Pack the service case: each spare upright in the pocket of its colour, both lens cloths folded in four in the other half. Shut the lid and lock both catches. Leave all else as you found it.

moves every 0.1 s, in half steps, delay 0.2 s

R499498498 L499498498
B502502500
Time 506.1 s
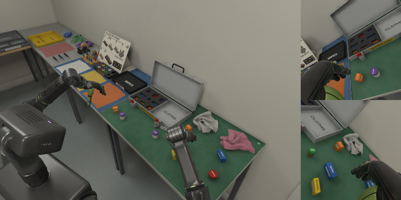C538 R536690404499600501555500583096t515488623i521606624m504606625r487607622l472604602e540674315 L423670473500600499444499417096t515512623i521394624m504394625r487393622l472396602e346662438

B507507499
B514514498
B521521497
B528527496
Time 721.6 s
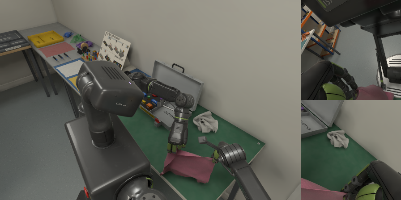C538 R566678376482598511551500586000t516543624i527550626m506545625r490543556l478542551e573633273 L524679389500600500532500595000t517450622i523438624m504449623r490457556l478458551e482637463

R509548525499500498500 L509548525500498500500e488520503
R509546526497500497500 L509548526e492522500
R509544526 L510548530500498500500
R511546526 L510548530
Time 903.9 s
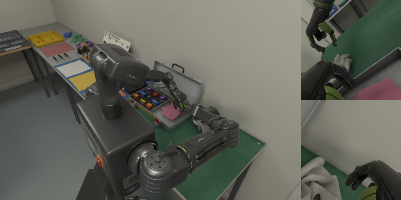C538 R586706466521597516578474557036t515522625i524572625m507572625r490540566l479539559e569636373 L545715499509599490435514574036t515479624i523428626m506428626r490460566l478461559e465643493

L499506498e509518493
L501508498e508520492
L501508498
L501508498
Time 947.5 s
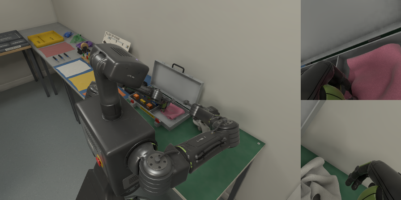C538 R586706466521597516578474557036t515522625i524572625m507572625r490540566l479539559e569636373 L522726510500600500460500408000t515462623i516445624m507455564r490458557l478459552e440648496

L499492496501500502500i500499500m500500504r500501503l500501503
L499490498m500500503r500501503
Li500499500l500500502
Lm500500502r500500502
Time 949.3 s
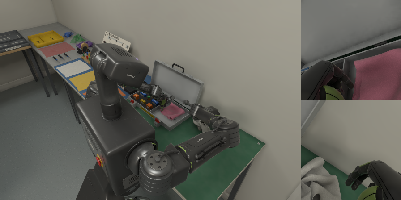C538 R586706466521597516578474557036t515522625i524572625m507572625r490540566l479539559e569636373 L521721512500600500460500408018t515477624i515430626m507456574r490460566l479461560e438645496

L499486498
L498490499
L498492499
hold
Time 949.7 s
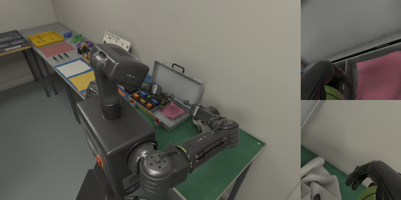C538 R586706466521597516578474557036t515522625i524572625m507572625r490540566l479539559e569636373 L521718512500600500460500408019t515477624i515430626m507456574r490460566l479461560e437644496

hold
hold
L498492494502508499500
L497488490504514499500
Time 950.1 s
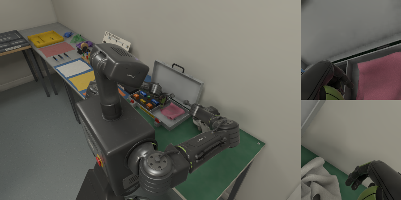C538 R586706466521597516578474557036t515522625i524572625m507572625r490540566l479539559e569636373 L521718512500600500460500408019t515477624i515430626m507456574r490460566l479461560e437644496

L495484489503520497500
L494482487505524496500
L494478485505528496500
L495478483505530496500
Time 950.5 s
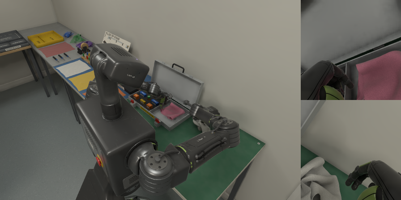C538 R586707466521597516578474557036t515522625i524572625m507572625r490540566l479539559e569636373 L520715511502600502450502414019t515477624i515430626m507456574r490460566l479461560e434643496

L496478485505530495500
L494478485505530495500
L492478486505530495500
L493478483505530496500
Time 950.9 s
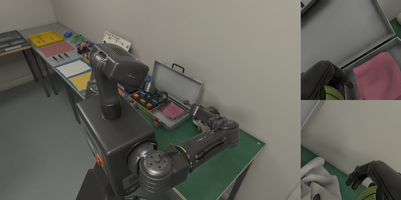C538 R586706466521597516578474557036t515522625i524572625m507572625r490540566l479539559e569636373 L519711508506600505432507427019t515477624i515430626m507456574r490460566l479461560e427640496

L493478483505530496500
L495478481505528495500
L496484476504528493500
L496488470502530491500
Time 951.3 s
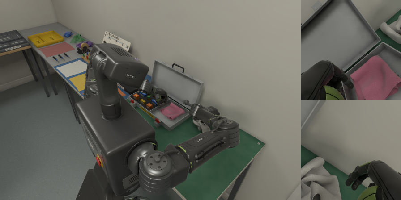C538 R586706466521597516578474557036t515522625i524572625m507572625r490540566l479539559e569636373 L518707505510599507418512444019t515477624i515430626m507456574r490460566l479461560e421637495

L495492466501528489500
L496492464499528488500
L496492464499528490500
L496492464499528490500
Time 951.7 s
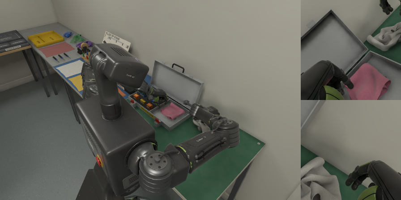C538 R586706466521597516578474557036t515522625i524572625m507572625r490540566l479539559e569636373 L518705499519598506409519463019t515477624i515430626m507456574r490460566l479461560e415635493

L496494462499530490500
L496494462499530490500
L496494464499528490500
L498494463499528490500
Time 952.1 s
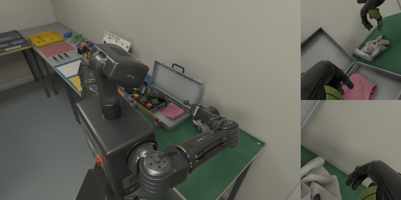C538 R586706466521597516578474557036t515522625i524572625m507572625r490540566l479539559e569636373 L517704492526597501405525480019t515477624i515430626m507456574r490460566l479461560e411634492

L498496471500522492500e504484505
L499496480500514494500
L502496483499510496500
Re499502504 L503498474496512495500e521480509
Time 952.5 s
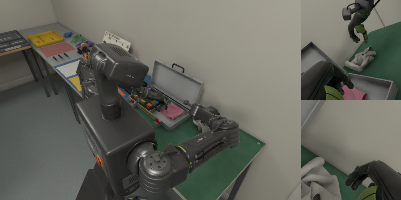C538 R586706466521597516578474557036t515522625i524572625m507572625r490540566l479539559e569636373 L517703486532595495405532499019t515477624i515430626m507456574r490460566l479461560e410632492

Re501502502 L504498476498512494500e530466512
Re499502502 L499496488503508497500e528458511
L498494492503508497500e516470506
L497496488501510496500e507492502
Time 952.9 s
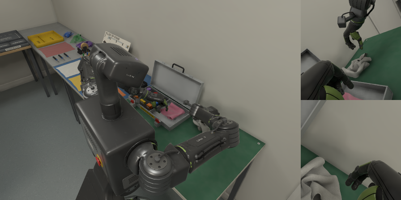C538 R585706466521597516578474557036t515522625i524572625m507572625r490540566l479539559e569636373 L517702482536593492407536507019t515477624i515430626m507456574r490460566l479461560e413627493

L497498482499512496500e505498503
L497498482499510498500e507500502
L499496482499512496500e507500502
L499494473500520494500e509496504
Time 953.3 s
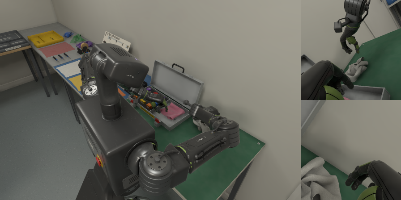C538 R585706466521597516578474557036t515522625i524572625m507572625r490540566l479539559e569636373 L517702480537592490409539514019t515477624i515430626m507456574r490460566l479461560e415624494

L497494468500526492500e514496505
L496494464499528490500e512500505
L495494466501528489500e509504504
L498494469501524489500e514506505
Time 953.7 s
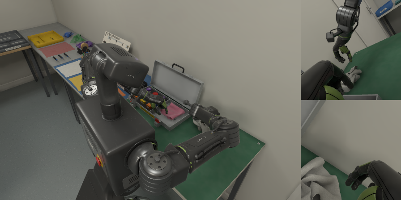C538 R586707466521597516578474557036t515522625i524572625m507572625r490540566l479539559e569636373 L517701474540590483414543527019t515477624i515430626m507456574r490460566l479461560e417624494

L499494473500522492500e514508505
L498494478498516494500e505508503
L498496484499512496500e505508503
L499496490
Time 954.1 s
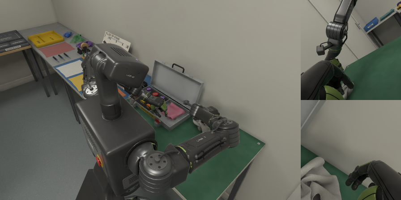C538 R586707466521597516578474557036t515522625i524572625m507572625r490540566l479539559e569636373 L517700468543587476423549542019t515477624i515430626m507456574r490460566l479461560e419625495

hold
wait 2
R499500498500498500500t500495500i499505501m500505501
R502502499499496502500
R502506501497494505500m500503500
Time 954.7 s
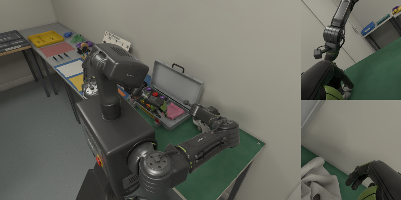C538 R586706466521597516578474557036t515522625i524572625m507572625r490540566l479539559e569636373 L516700467543587474426550544019t515477624i515430626m507456574r490460566l479461560e419626495

R504508501495494505500
R502510501495492505500
R502510501495490505500
R502510501495490505500
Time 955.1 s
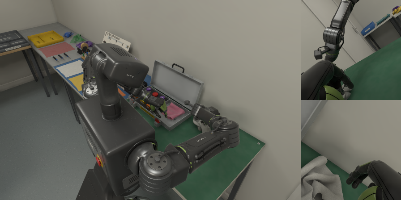C538 R586708467518597514576477561045t515517625i523577626m507576625r490540566l479539559e569636374 L516700467543587474426550544019t515477624i515430626m507456574r490460566l479461560e419626495

R504508501495492505500
R504508501495492505500
R505508503495492505500
R503510503495492505500
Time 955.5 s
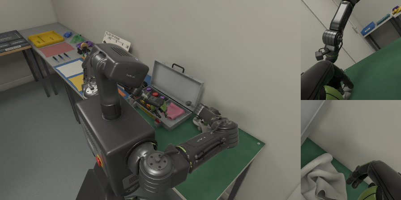C538 R587711468513599511572483567045t515517625i523577626m507576625r490540566l479539559e568637374 L516700467543587474426550544019t515477624i515430626m507456574r490460566l479461560e419626495

R502510501495492505500
R502512501495492505500
R502514501497492505500
R502520501499494502500
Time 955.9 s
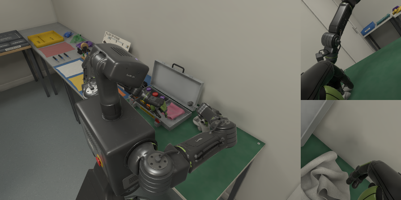C538 R587714469508599508569489572045t515517625i523577626m507576625r490540566l479539559e567638375 L516700467543587474426550544019t515477624i515430626m507456574r490460566l479461560e419626495

R502524499
R502526499
R500522500
R499514498
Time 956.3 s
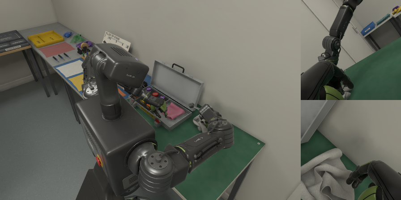C538 R588718469506600506566492575045t515517625i523577626m507576625r490540566l479539559e566641376 L516700467543587474426550544019t515477624i515430626m507456574r490460566l479461560e419626495

R499510496
hold
R499500498
hold
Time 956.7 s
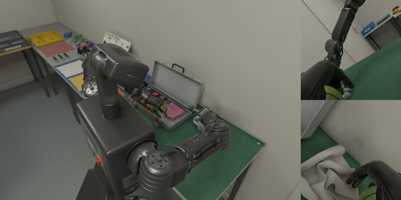C538 R588722470506600506566491575045t515517625i523577626m507576625r490540566l479539559e564644378 L516700467543587474426550544019t515477624i515430626m507456574r490460566l479461560e419626495

hold
Rt500506500i500493499m500495500
hold
Rt500506500i500494500m500495500
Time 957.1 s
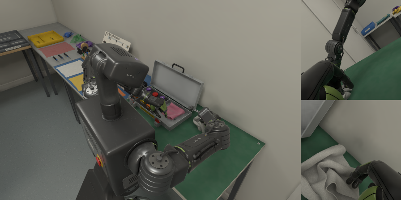C538 R588723470506600507566491575045t515517625i523577626m507576625r490540566l479539559e564644378 L516700467543587474426550544019t515477624i515430626m507456574r490460566l479461560e419626495

Rt500505500i500496500m500495500
Rt500505500i500495500m500495500
Rt500505500i500495500m500495500
Rt500505500i500495500m500495500
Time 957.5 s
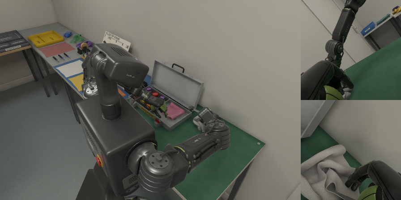C538 R588723470506600507566491575029t515525625i523568625m507569625r490540566l479539559e564644378 L516700467543587474426550544019t515477624i515430626m507456574r490460566l479461560e419626495

Rt500505500i500495500m500495500
Rt500505500i500495500m500495500
Rt500505500i500495500m500495500
Rt500505500i500495500m500495500
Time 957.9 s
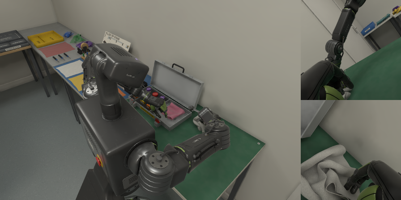C538 R588723470506600507566491575016t515531625i523562625m507563625r490540566l479539559e564644378 L516700467543587474426550544019t515477624i515430626m507456574r490460566l479461560e419626495

Rt500505500i500494500m500495500
Rt500506500i500494500m500494500
Rt500506500i500494500m500494500
Rt500506500i500493499m500494500
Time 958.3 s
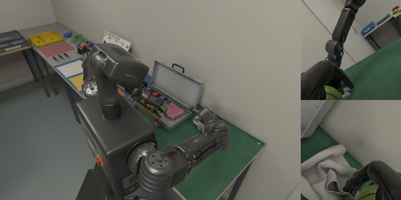C538 R588723470506600507566491575004t515537625i523555626m507556626r490540566l479539559e564644378 L516700467543587474426550544019t515477624i515430626m507456574r490460566l479461560e419626495

Rt500508499i500493498m500493499
Rt500510497i499494498m499495498r500500499
Rt501523492i496488496m498489494r500501498l500501498
Rt503534485i494483493m498484490r500500497l501500497
Rt504537482i494481492m498482489r500500497l501500497
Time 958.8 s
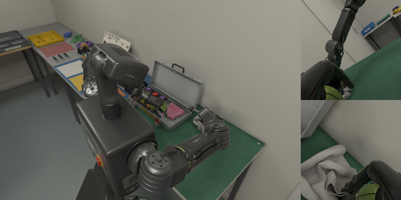C538 R588723470506600507566491575000t515538626i525552626m507553627r490540566l479539559e564644378 L516700467543587474426550544019t515477624i515430626m507456574r490460566l479461560e419626495

Rr500500497l501501497
Rr500500497l501500498
Rr500500497l500500498
Rr500500497l500500498
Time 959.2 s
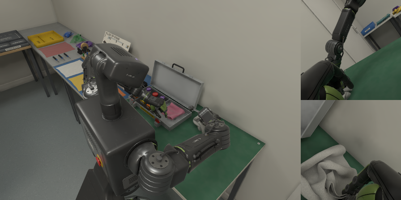C538 R588723470506600507566491575000t514538626i523550626m507552627r490540562l479540556e564644378 L516700467543587474426550544019t515477624i515430626m507456574r490460566l479461560e419626495

Rl500500498
Rr500501498l500501498
Rr500501498
Rl500501499
Rr499501499l500501499
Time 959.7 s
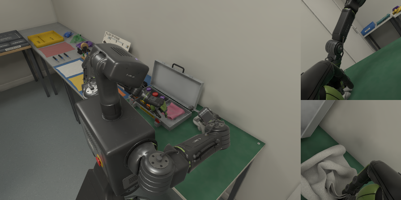C538 R588723470506600507566491575000t514538626i523550626m507552627r490541558l479540552e564644378 L516700467543587474426550544019t515477624i515430626m507456574r490460566l479461560e419626495

hold
Rr500501499
Rr500501499
hold
Rr500501499
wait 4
R499484496
R498468494500502500500e509490493
R500452494
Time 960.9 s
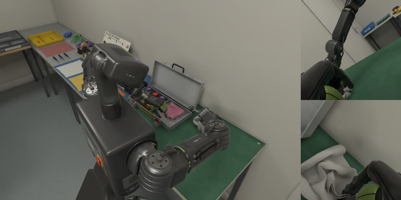C538 R588723470506600506566491575000t514538626i523550626m507552627r490543556l478541551e564644378 L516700467543587474426550544019t515477624i515430626m507456574r490460566l479461560e419626495

R498444494500502500500
R498434494500504500500
R498432492
R498432492500502500500
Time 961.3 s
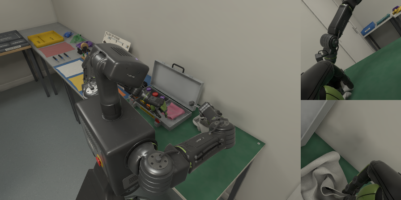C538 R588714470506600507567491574000t514538626i523550626m507552627r490543556l478541551e567640375 L517700467543587474426550544019t515477624i515430626m507456574r490460566l479461560e419626495

R497432490500504500500
R499434488501506502500
R498432486499508502500
R500434484499510502500
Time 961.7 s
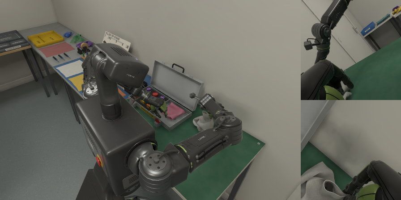C538 R588700468506600506569491572000t514538626i523550626m507552627r490543556l478541551e570631373 L516700467543587474426550544019t515477624i515430626m507456574r490460566l479461560e419626495

R497434482498510501500
R499434480498510501500
R499434480499510502500
R500438477499510502500
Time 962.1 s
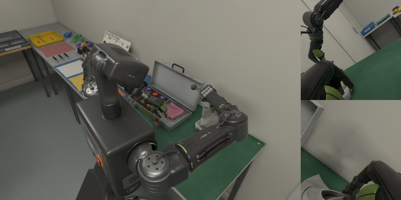C538 R588684465506600505574492567000t514538626i523550626m507552627r490543556l478541551e572622370 L516700467543587474426550544019t515477624i515430626m507456574r490460566l479461560e419626495

R499440475499510502500
R503444472499510502500
R504450470499510502500
R507458465498516501500
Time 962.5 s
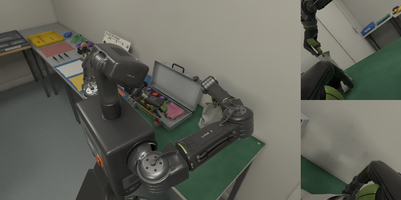C538 R588672461504600504579494561000t514538626i523550626m507552627r490543556l478541551e573614367 L516700467543587474426550544019t515477624i515430626m507456574r490460566l479461560e419626495

R508466461498522501500
R511474456499522502500
R514476453501522502500
R513480451501522502500
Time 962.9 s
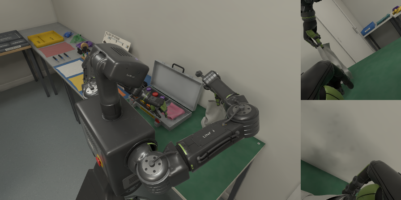C538 R590664453504600502586495550000t514538626i523550626m507552627r490543556l478541551e573609362 L516700467543587474426550544019t515477624i515430626m507456574r490460566l479461560e419626495

R513482449499524502500
R513482451499524502500
R513482451499522502500
R513482451499522502500
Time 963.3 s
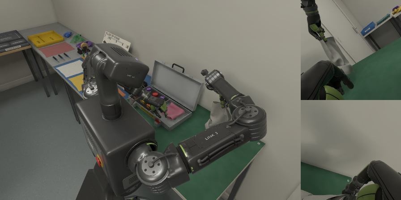C538 R593660443503600502594497535000t513538626i523550626m507552627r490543556l478541551e575605356 L516700467543587474426550544019t515477624i515430626m507456574r490460566l479461560e419626495

R513484451500524500500
R513482451500524500500
R513482451499522502500
R513482451499522502500
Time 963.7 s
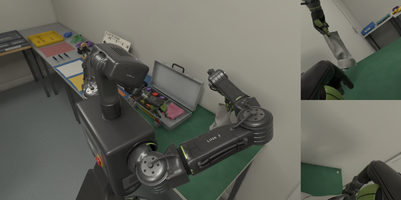C538 R596657433502600501598498518000t513538626i523550626m507552627r490543556l478541551e576603351 L516700467543587474426550544019t515477624i515430626m507456574r490460566l479461560e419626495

R513484451499522502500
R512484455501520502500
R510486462501518502500
R507488471498514501500
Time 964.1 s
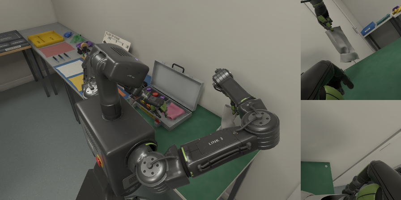C538 R599653423501600500600499502000t513539626i523550626m507552627r490543556l478541551e577601345 L516700467543587474426550544019t515477624i515430626m507456574r490460566l479461560e419626495

R505492480498508501500
R503496489500504500500
R500496494
hold
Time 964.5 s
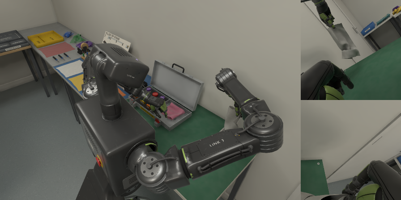C538 R601652418500600500600500494000t513539626i523550626m507552627r490543556l478541551e577600342 L516700467543587474426550544019t515477624i515430626m507456574r490460566l479461560e419626495

R499498496
hold
hold
hold
